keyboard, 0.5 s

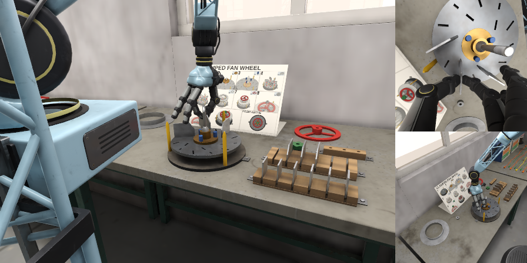R 7 276 931, -6 100 -3, -84 -7 -53, 0, tips 0 -12 175, 30 95 177, 0 9 178, -30 107 171. Base. Camera 400, -2 35 94, 100 6 0

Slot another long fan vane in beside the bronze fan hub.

> a1 f5 w1 q1
